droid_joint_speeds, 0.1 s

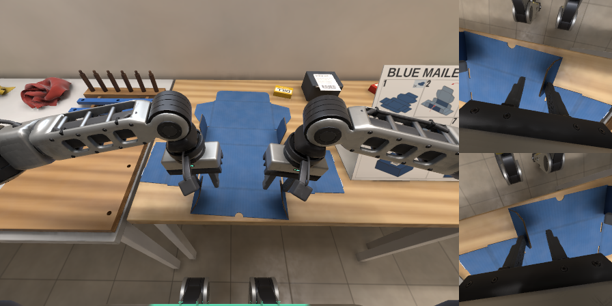R joints 60 46 -75 127 71 -87 80, 329 -113 76, 1 16 -99, 4 99 16, 40. L joints 64 34 -79 120 71 -88 80, 337 57 76, -1 -16 -99, 5 99 -16, 40. Torso joints 407. Base. Head 0 52. Camera 115 0 473, 62 0 -79, 0 -100 0

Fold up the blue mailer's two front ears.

[-0.34, 0.02, 0.01, -0.09, -0.19, 0.59, -0.17, 0.64, -0.33, 0.03, 0.01, -0.09, -0.22, 0.54, -0.17, 0.64, 0.000, 0.000, 0.000, 0.00, 0.00, 0.00]
